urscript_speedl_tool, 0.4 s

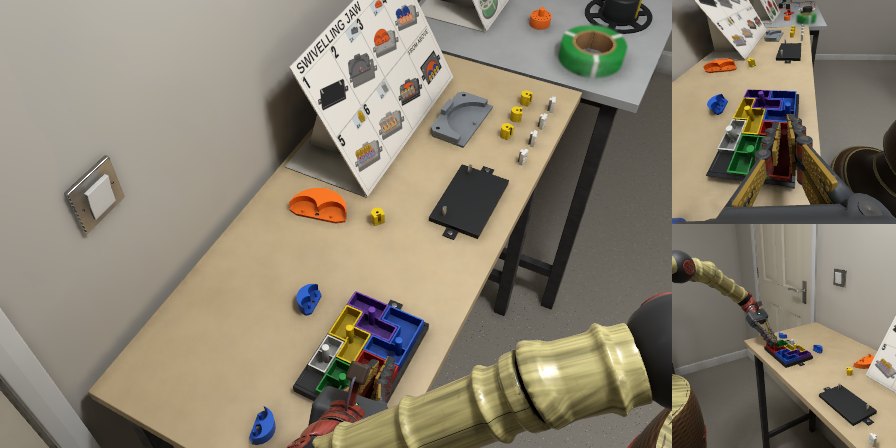R 19 951 526, 29 56 77, 93 1 -36, 10. Base. Camera 1014, -4 75 65, 100 5 0

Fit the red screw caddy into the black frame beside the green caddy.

speedl(in_tool([-0.001, -0.001, 0.000, 0.00, 0.00, 0.00]), a=5)
rq_move(210)
set_base([0.000, 0.000, 0.000])
